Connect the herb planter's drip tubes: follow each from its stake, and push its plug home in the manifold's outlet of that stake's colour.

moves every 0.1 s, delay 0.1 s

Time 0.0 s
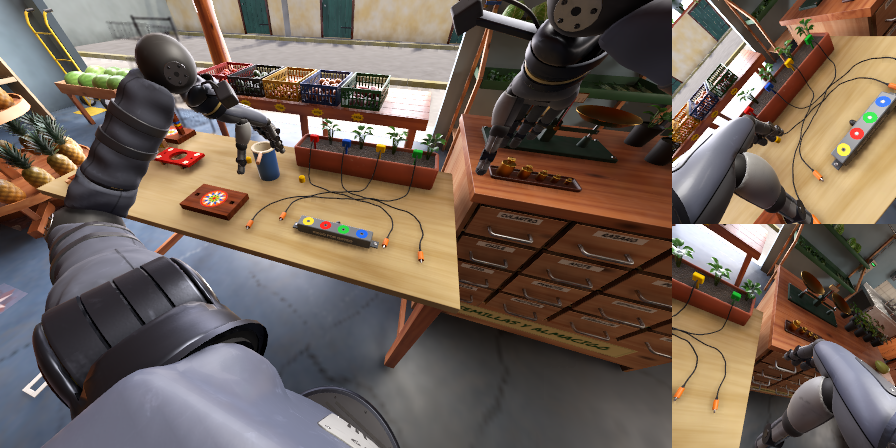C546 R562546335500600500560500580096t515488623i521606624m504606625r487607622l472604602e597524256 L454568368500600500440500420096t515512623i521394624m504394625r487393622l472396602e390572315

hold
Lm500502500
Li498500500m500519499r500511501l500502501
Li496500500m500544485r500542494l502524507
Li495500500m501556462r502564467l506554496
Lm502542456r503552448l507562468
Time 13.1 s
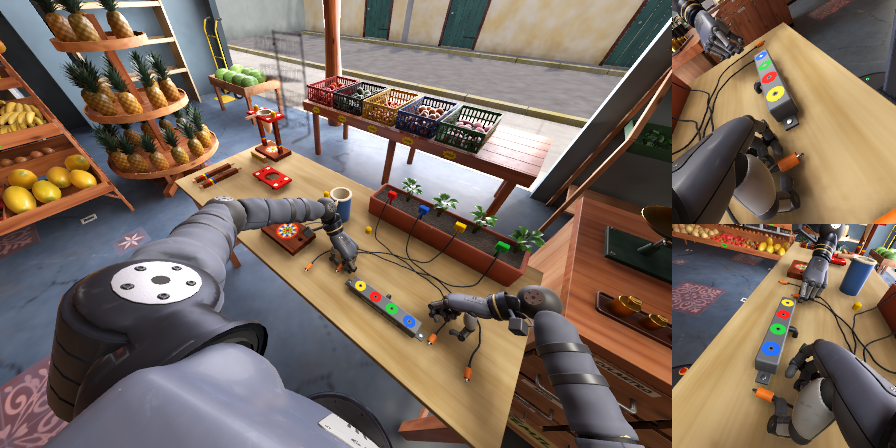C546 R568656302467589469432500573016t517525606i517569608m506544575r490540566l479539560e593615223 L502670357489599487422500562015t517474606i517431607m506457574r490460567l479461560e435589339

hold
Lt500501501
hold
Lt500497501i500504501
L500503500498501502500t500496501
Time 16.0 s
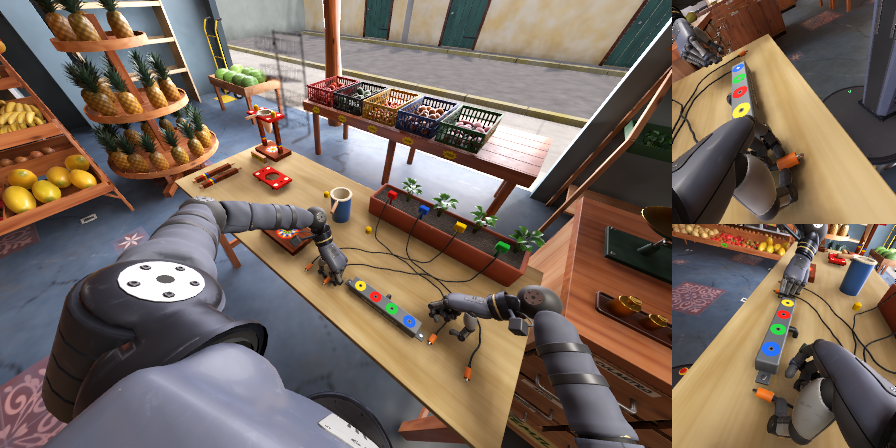C546 R568656302467589469432500573016t517525606i517569608m506544575r490540566l479539560e594615223 L491670345483596479423500564006t517469606i518439608m506456568r491459560l479460554e426586337

L500499500493500506500t500504500m500500505r500502503l500500503
L500499500494499506500m500500505r500502503
L500502500496499503500m500500504r500501503
L500504500l500500502
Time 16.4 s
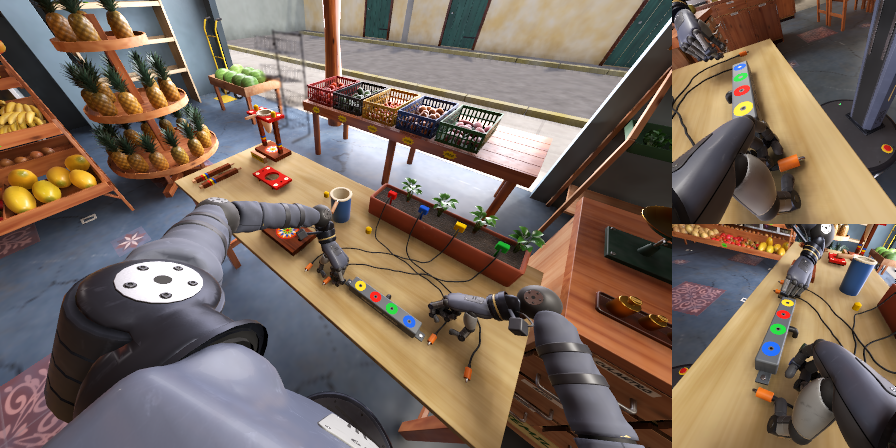C546 R568656302467589469432500573016t517525606i517569608m506544575r490540566l479539560e594615223 L491669344474591468423500563016t517475607i517431608m506457572r491461563l479460557e432588338

L500504499
L500504499t499500500r500499501
Lr500499501l500501501
hold
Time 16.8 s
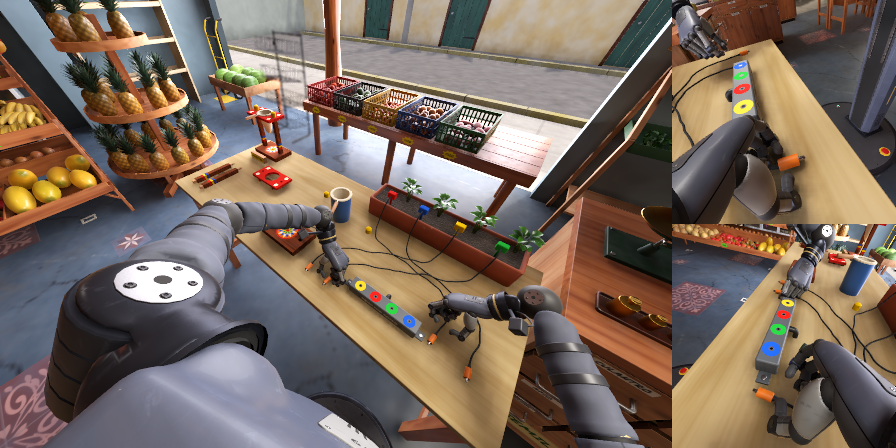C546 R569656302467589469432500573016t517525606i517569608m506544575r490540566l479539560e594615223 L491670345474591467422500563016t518475606i517432607m506457574r491460565l479460559e433589338

Lr499500501
Lt498500500
L500504499500501501500t499496500i500504500
L500504499499503501500t499495500i500505500
L499504500498504501500
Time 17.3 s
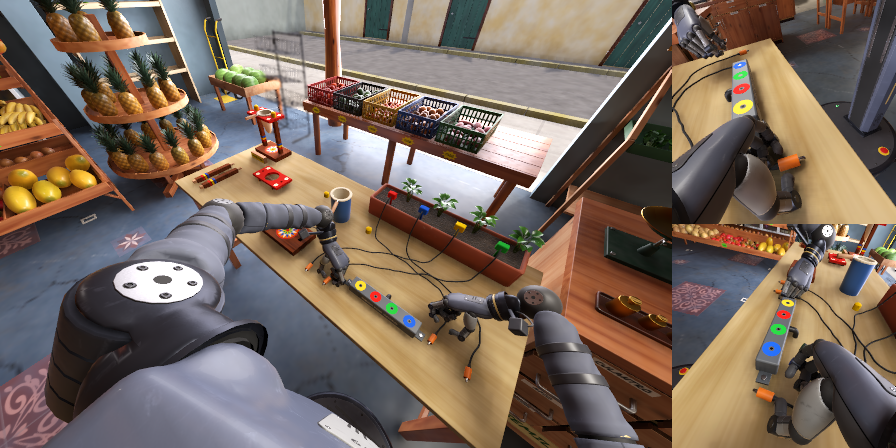C546 R568656302467589469432500573016t517525606i517569608m506544575r490540566l479539560e594615223 L492670345473591467423500564014t518474606i517433607m506457574r490460566l478461559e433589338

L499503500498505502500i500504501
L499503500498505502500i500504501
L499503500499503501500t499498501i500504501
Lt499498501i500505501
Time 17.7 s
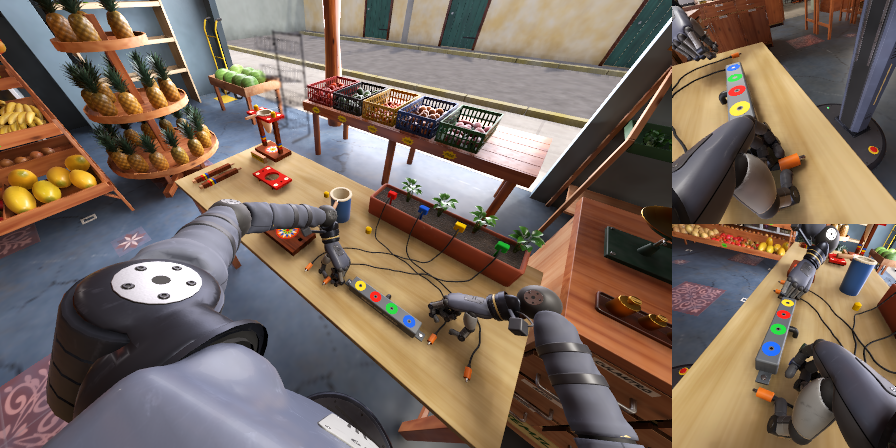C546 R568656302467589469432500573016t517525606i517569608m506544575r490540566l479539560e593615223 L491670345469589466427501569008t518470606i518438608m506457574r490460566l478461559e437590339

Lt499497500
Lt500496500i501505500
L499504499t499500500i500501500
Lt500497498i501505497m500500499r500499499l501500499
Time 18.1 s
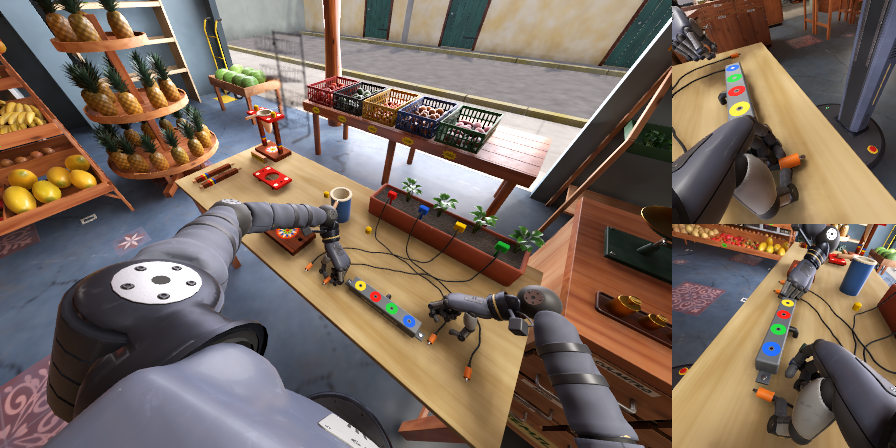C546 R568656302467589469432500573016t517525606i517569608m506544575r490540566l479539560e594615223 L491670345469589467428500569004t518468607i518441608m506457574r490460566l478461559e437590339

Lt500492496i501508495m500500497r500500497l501500497
L499502500t501489495i502510494
L499493499501501499500i502510495m500500497r500500497
L499482499502501497500t501490496i502511495m500500497r500500497l501499498
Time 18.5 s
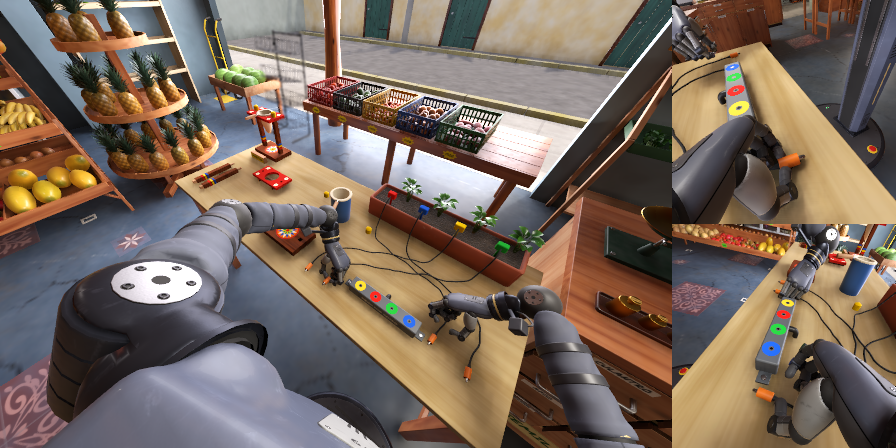C546 R568656302467589469432500573016t517525606i517569608m506544575r490540566l479539560e594615223 L491670344469589467428500569002t518466605i519442607m506457571r490460563l479461557e437590339

L502474498504502494500t500493497i501508497m500500497l501499498
L506472494506503491500t500497499i501505499m500500497r500500497l501499498
L512472489509504486500i501505498m500500497r500499497l500500498
L518473485512505480500t500496498i501506497m500500497l500500498
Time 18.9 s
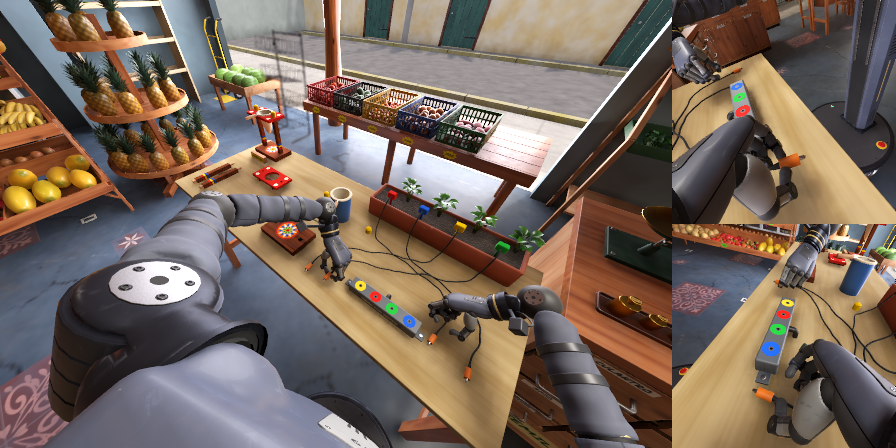C546 R568656302467589469432500573016t517525606i517569608m506544575r490540566l479539560e594615223 L495657342481596478432504573003t518467606i518442608m507457567r490460559l479460554e426583339

L521474482514506477500t500494497i501508496m500500497r500499498l500500498
L523474480515507476500t500493496i501509495m500500497r500499498l500499498
L525477480515507475500t501492496i502510495m500499498
L527482480515507474500t501491495i502510494r500499499
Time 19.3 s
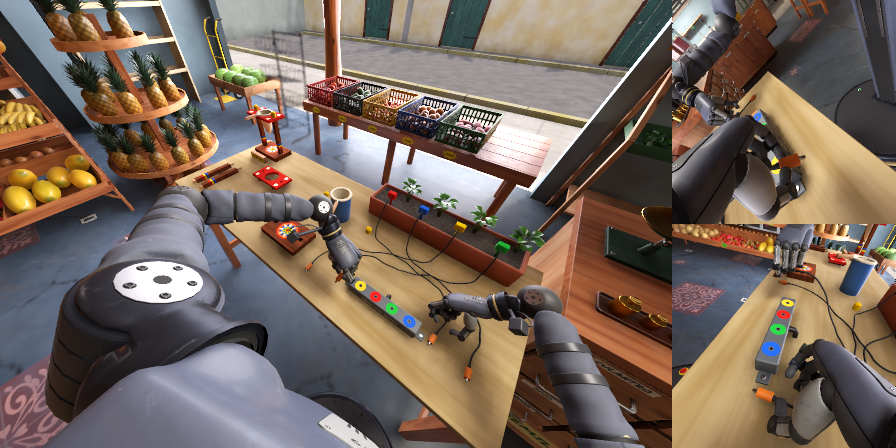C546 R568656302467589469432500573016t517525606i517569608m506544575r490540566l479539560e594615223 L505647336511599498441509580002t518466606i518442608m507456564r490459557l478459552e417579336

L530489479515507475500t501490495i502511493m500499499r500499499l500499499
L533495479515508475500
L535501480515508475500r499499499
L536506480516507475500
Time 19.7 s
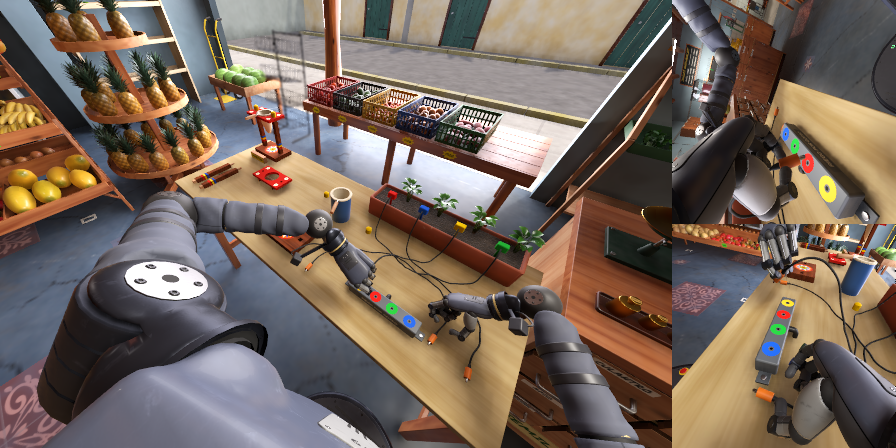C546 R568656302467589469432500573016t517525606i517569608m506544575r490540566l479539560e594615223 L520643327549586516454510588003t518466606i518442608m507455563r490458556l478458551e413580333

L536508480515506475500
L534509481514506477500
L527510486512505481500
L519511490509504485500t501492496i502509495r500499500
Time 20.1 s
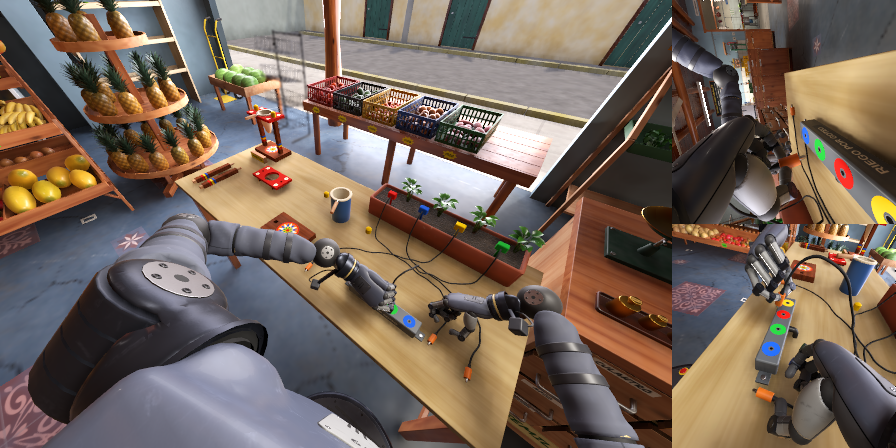C546 R568656302467589469432500573016t517525606i517569608m506544575r490540566l479539560e594615223 L536645319577558526465504594003t518466606i518442608m507455563r490458556l478458551e416592329

L511514494507503490500t500495498i501506497
L505516497504502494500t500497498i501505497
L501511499502501497500
hold
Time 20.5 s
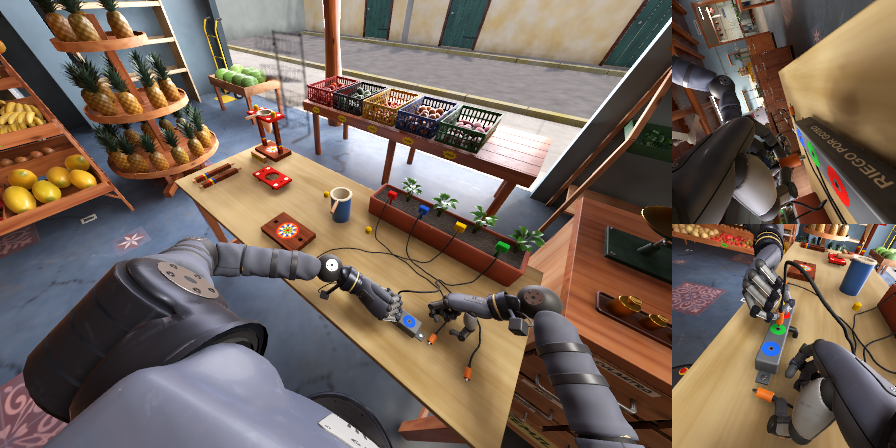C546 R568656302467589469432500573016t517525606i517569608m506544575r490540566l479539560e594615223 L541651317585545527469501595003t518466606i518442608m507455563r490457556l478458551e419603322

hold
hold
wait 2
L500501500498500499500
L501502501497500498500
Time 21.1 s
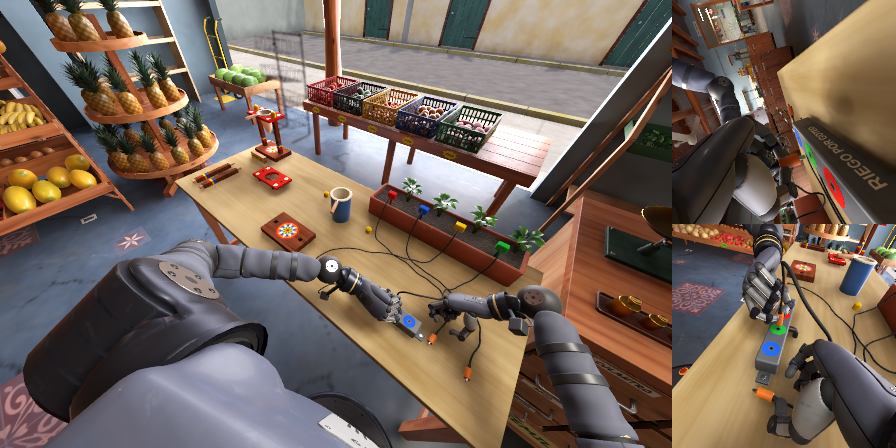C546 R568656302467589469432500573016t517525606i517569608m506544575r490540566l479539560e594615223 L541651317585544527469500595003t518466606i518442608m507455563r490457556l478458551e419604321

L501503500
L500504500
L500505500499500500500
L500504500498500500500
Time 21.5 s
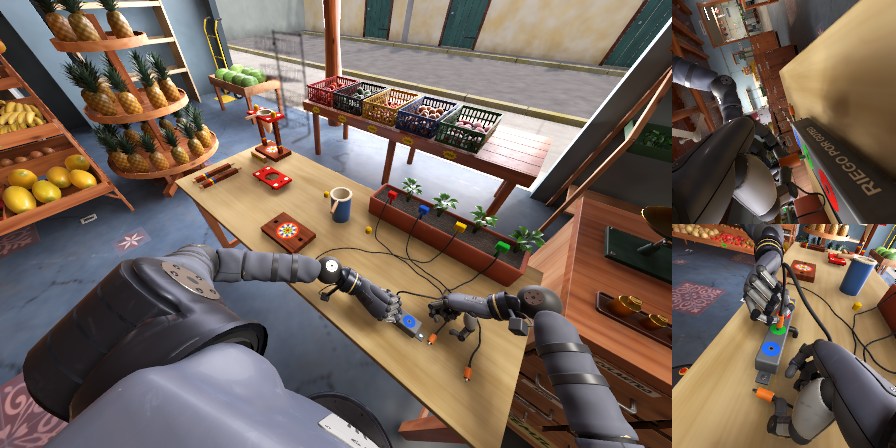C546 R568656302467589469432500573016t517525606i517569608m506544575r490540566l479539560e594615223 L541653317586543526469503595003t518466606i518442608m507455563r490457556l478458551e419606319

L500504500497500500500
L500504501496500500500t500496498i501507496
L500503500t501495498i502508496
Lt502494497i502510495
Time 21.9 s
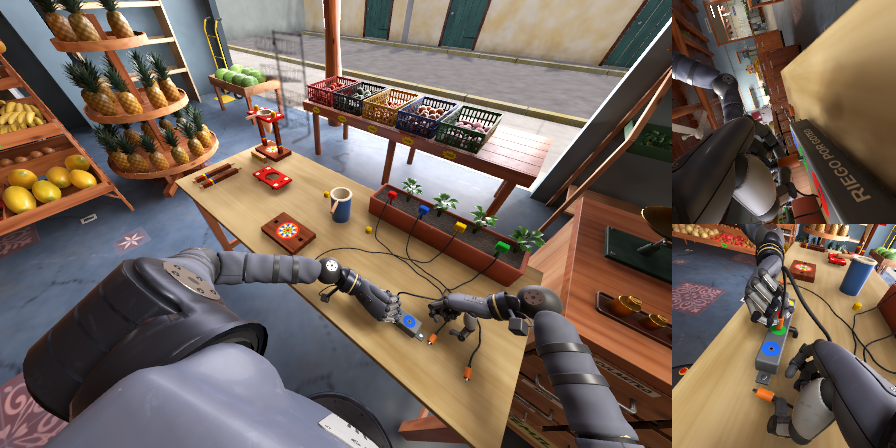C546 R568656302467589469432500573016t517525606i517569608m506544575r490540566l479539560e594615223 L541654317586544524470508595003t517466606i518442608m507455563r490457556l478458551e420607318

Lt502492497
Lt502491496i502511494
L500503500499500500500t503488494i503514492
L500505500497500500500t503483491i503518488
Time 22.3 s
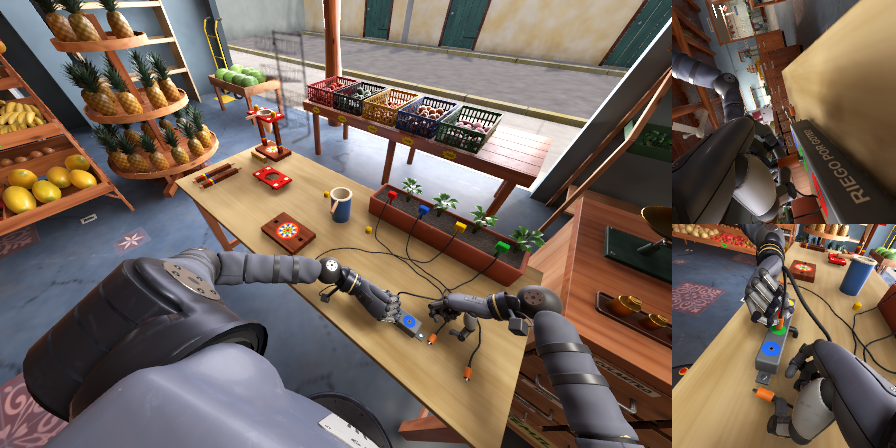C546 R568656302467589469432500573016t517525606i517569608m506544575r490540566l479539560e594615223 L541654317586545524470508595003t517466606i519442608m507455563r490457556l478458551e420607318

L500506500495500500500i504518488
L500507500495500501500t504481490i504519488
L500508500495500501500
L500510500495500500500
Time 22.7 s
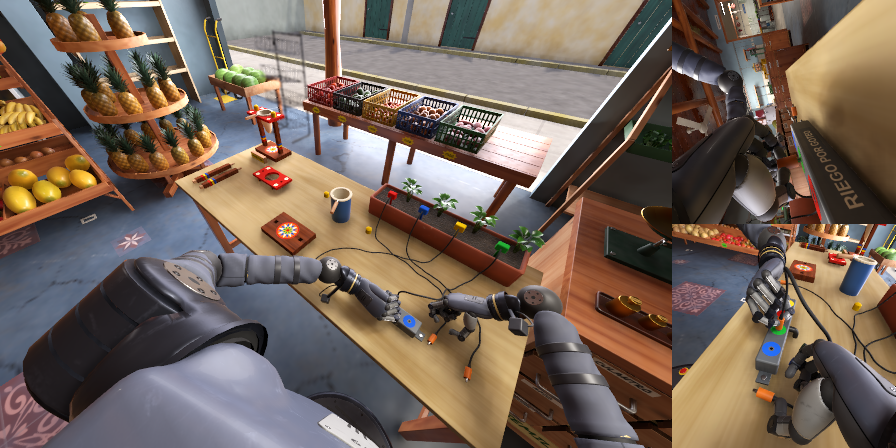C546 R569656302467589469432500573016t517525606i517569608m506544575r490540566l479539560e594615223 L541655318586546521469514594002t516466606i519443607m507455563r490457556l478458551e421609318

L500510500495500500500
L500509501496500500500
L499509500497500501500t505481489
L499509500497500501500
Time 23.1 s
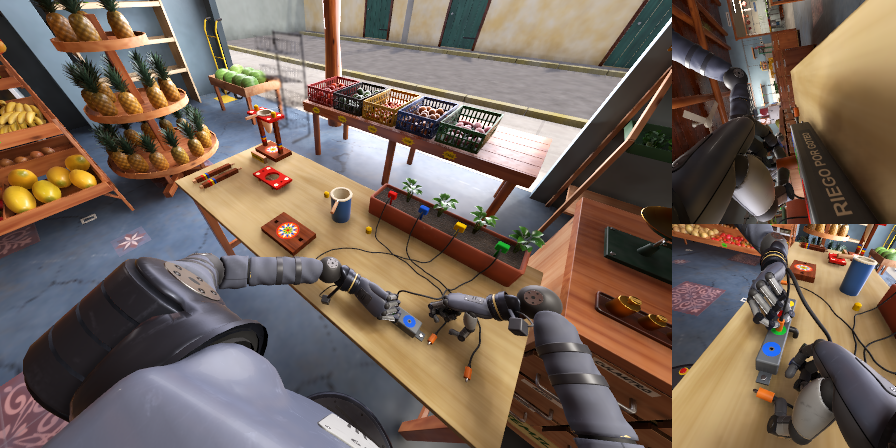C546 R569656302467589469432500573016t517525606i517569608m506544575r490540566l479539560e594615223 L541656318587547518470520593002t515466606i519443607m507455563r490457556l478458551e422610317

L499509500496500500500
hold
hold
L500509500
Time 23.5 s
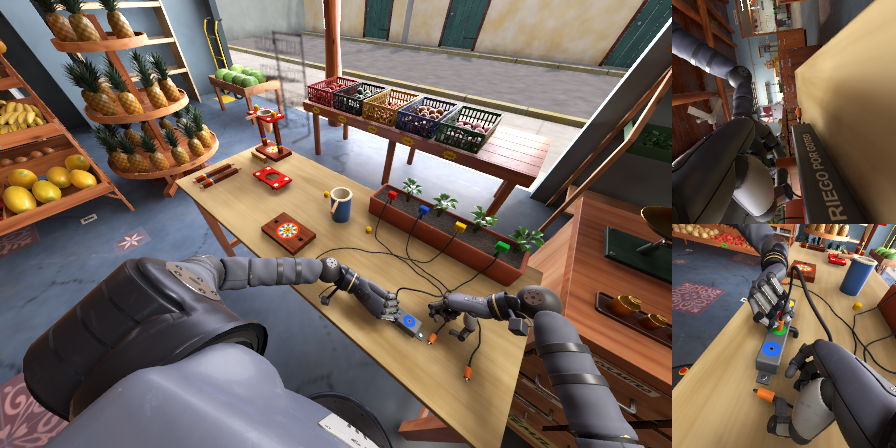C546 R569656302467589469432500573016t517525606i517569608m506544575r490540566l479539560e594615223 L541656317587547516470524592002t513465605i519443607m507455563r490457556l478458551e422611316

hold
hold
R497511497501500500500 L500506500505500501500t506485492i503516491
R494520494501501499500 L500503500510500501500t505489495i502513494
R493522493501501499500 L501500500512500501500t505491496i502511495
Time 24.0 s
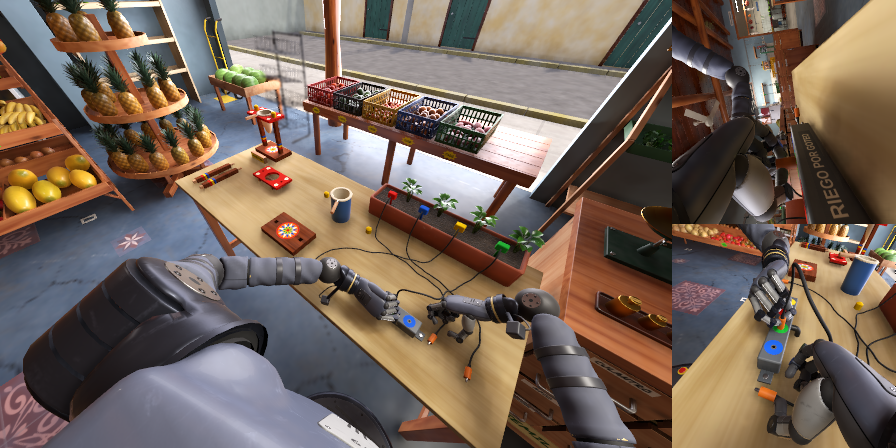C546 R567659301468590470432500573016t517525606i517569608m506544575r490540566l479539560e593615222 L541656317586547519470519593002t514465606i519443607m507455563r490457556l478458551e422610316

R495519495501501499500 L501499500511500501500t504492497i500509496
R497517497 L500498500509500500500t503493497i498508496
R498513499 L501498500506500500500t502494497
R498511499 L501498500t501495497i501506497
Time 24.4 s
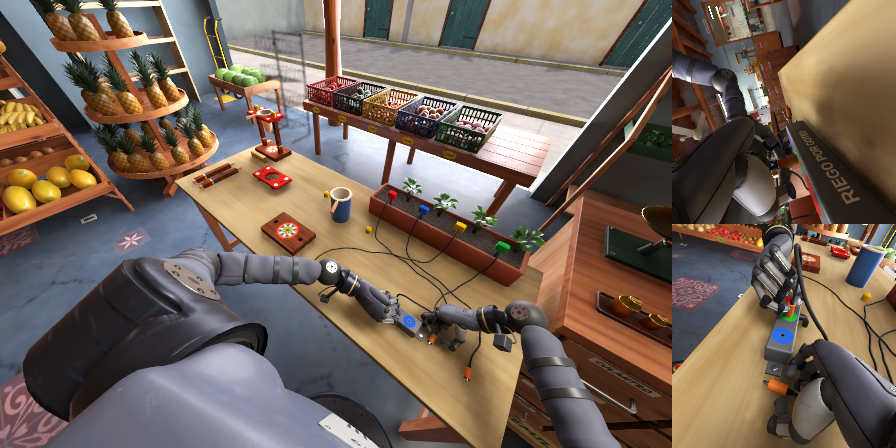C546 R565667299468590471433500574016t517525606i517569608m506544575r490540566l479539560e591618219 L541655317586544525470505595003t517466607i518443608m507455563r490457556l478458551e420607318

R499510499
R500506499 L501498500t501495497
hold
Rt499500501
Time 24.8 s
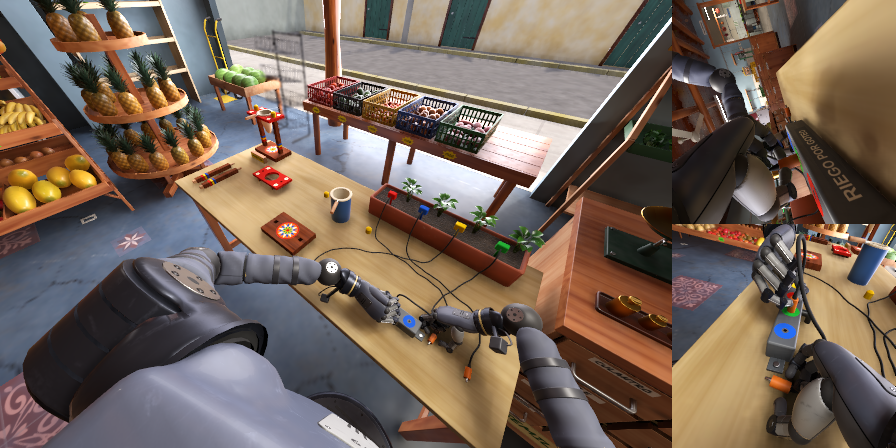C546 R565670299468590471433500574016t518525606i517568607m506544575r490540566l479539560e590619219 L541655317586544526470504595003t517467607i518442608m507455563r490457556l478458551e420607319

Li501506498l500500501
Rt499504501i500496501 Lt500496498i501504498
R500504499499502501500t499505501 L500499500t500499499i500502499l501500500
R499504498498503502500i500495500 L498499499t500501500i500499500l500500499
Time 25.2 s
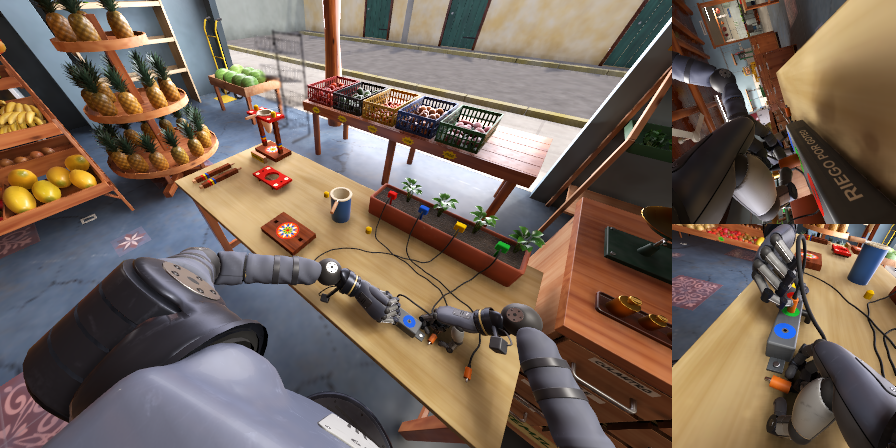C546 R565670299468590471433500574015t518526606i517567608m506544575r490540566l479539560e590619219 L541655317586544526470504595003t518467607i519442608m507455563r490457556l478458551e420607319

Ri500495500 L490494498t500502500i500498500
Rt500502500i501495500 L482490497500500501500t500503500i500497500
Rt500502500i501495500 L477489501496498506500t499505499i499494499m500500501r500501501l501501501
R499504499t500503500i501495500 L476487507492496511500t499506499i499491499m500501505r500502503l501503503
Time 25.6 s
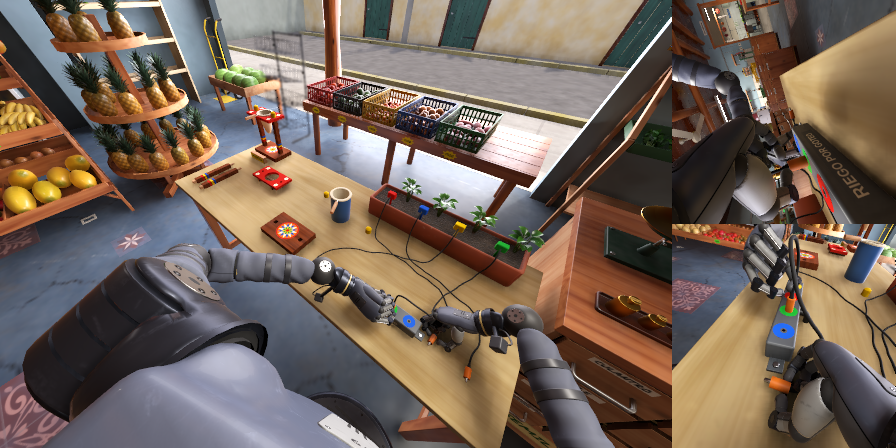C546 R565670299466590471435500576008t518530606i518561607m506544574r490540566l479539560e589619219 L535652316585546526469504595007t518470607i518439608m507455563r490457556l477458550e415604319

Rt499503501i500496501 L473485513488494516500t499505500m500502507r501503505l501501504
Rt499504501i500496501 L469483517485493520500t500502500m500502508r500502506l500500505
Rt499503499i500497499m500500499r500500499 L466483520484492522500m500500506l501500505
Rt500509496i501492496m500500497r500500497l500500498 L466486523484492523500m500499504l500500503
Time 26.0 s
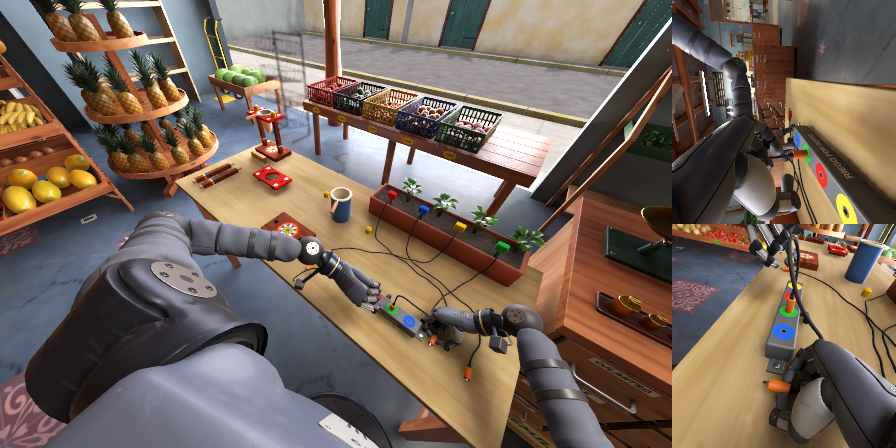C546 R565670299466590471435500576004t518532607i518558608m507544574r490540566l479539560e589619219 L520645324564574521456513589016t517475606i517431607m507457571r490460562l478460556e407583328

Rt500513494i502488493l501500497 L467491527484492523500r500500502
R501503498m500500497r500500497 L467495531483491523500m500500502r500500502l500500502
R500497492500501499500m500500497r500500497l501501497 L468500536483491522500r500500502
R500490484502501497500t501511495m500500497r500500497 L469505540484492522500r500500502
